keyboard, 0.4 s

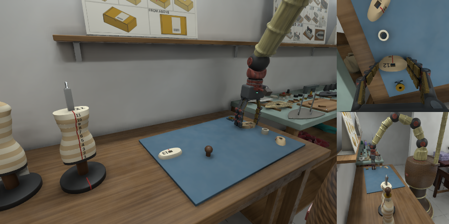R 377 326 759, 0 100 0, -96 0 -30, 87. Camera 355, 0 34 94, 100 -1 0

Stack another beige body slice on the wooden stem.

> a36 r47 s21 q2 x4
